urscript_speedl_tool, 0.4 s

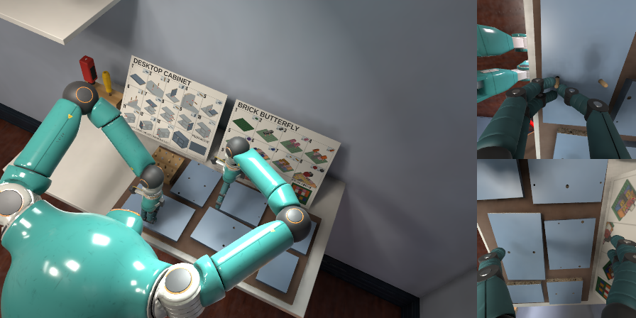R 120 1141 698, 0 100 0, 41 0 91, 126, tips 0 -87 138, 12 86 139, -12 86 139. L -138 1219 610, -3 100 -5, 41 6 91, 0, tips 0 9 145, 12 -9 147, -12 -5 146. Base. Camera 1284, 11 80 58, 99 -13 0

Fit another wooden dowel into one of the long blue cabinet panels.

speedl(in_tool([0.000, 0.000, 0.000, 0.00, 0.00, 0.00]), a=5) # right
rq_move(0) # right
set_thumb([0.000, 0.000, 0.000]) # right
set_index([0.000, 0.000, 0.000]) # right
set_middle([0.000, 0.000, 0.000]) # right
speedl(in_tool([0.000, 0.002, 0.015, 0.00, 0.02, 0.00]), a=5) # left
rq_move(255) # left
set_thumb([0.000, 0.000, 0.000]) # left
set_index([0.000, 0.000, 0.000]) # left
set_middle([0.000, 0.000, 0.000]) # left
set_base([0.000, 0.000, 0.000])
